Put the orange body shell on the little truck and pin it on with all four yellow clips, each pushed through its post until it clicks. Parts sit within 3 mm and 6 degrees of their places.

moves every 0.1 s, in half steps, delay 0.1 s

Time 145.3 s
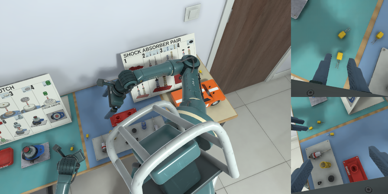C558 R444705370444582489481500598110e540680407 L402750325474587542585500553032e414712228

L492530512
L496524509
L497520505
L498518502
hold
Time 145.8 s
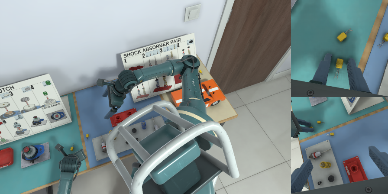C558 R444705370444582489481500598110e540680407 L400756328474587543585500552032e415714229

hold
hold
L500502502
L502500502500500500468
L502498502
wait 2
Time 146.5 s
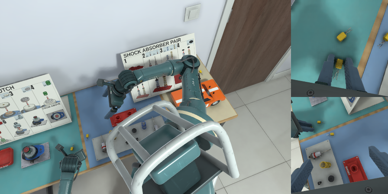C558 R444705370444582489481500598110e540680407 L400756328474587543585500552013e415714230

hold
hold
R496504499500496500460 L500498500
R477520496500474500460 L500488500
R456540494500450500460 L500478500
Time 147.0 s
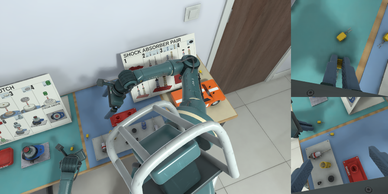C558 R443705370444582489480500598110e540680407 L400756328474587543585500552011e415714230

R442556493500434500460 L498470500
R435562490500424500460 L498466500
R433564490502420500460 L500466500
R435566492502420502460 L500474500
R438564493500422502468 L500486500
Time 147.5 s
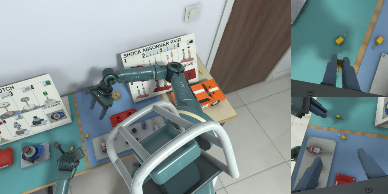C558 R428719367462582457426501568064e521689404 L400748328474587543585500552011e414711230

R442560494500426502500
R451554497502434502500
R457548500502442502500 L500500500
R469534500502460500500
R486516501502482500500
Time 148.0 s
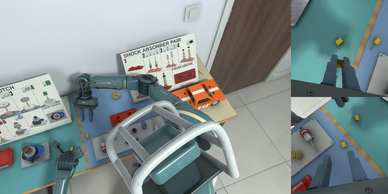C558 R412735366498581442400500503032e486691387 L400746328474587543585500552011e413711230

hold
hold
hold
hold
R499524482
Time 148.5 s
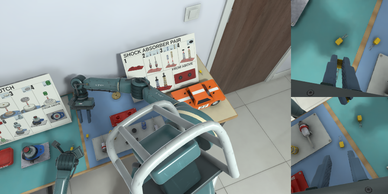C558 R411736366501582442400500499032e485691386 L400746328474587543585500552011e413711230

R497548462
R496560454
R496556458
R498546466
R498536476
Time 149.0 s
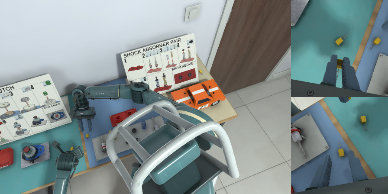C558 R410748357501582443400500499032e484697383 L400746328474587543585500552011e413711230

R499528486
R500522490
R499518492
R499518494
R501518496
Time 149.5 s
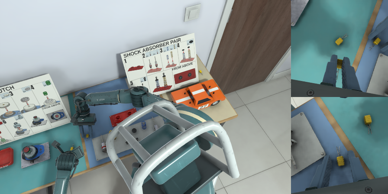C558 R410754353500582443400500499033e484700380 L401746328474587543585500552011e413711230

hold
hold
hold
R500508498
R498498498500500502467
hold
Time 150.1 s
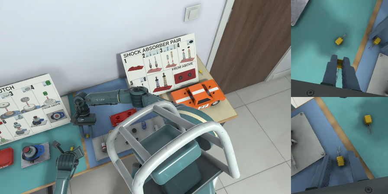C558 R409754353501582443400500499032e484700380 L400746328474587543585500552011e413711230

R500498500500500500500 L500498500
R500498502
hold
hold
R500496500 L500498500500496500500
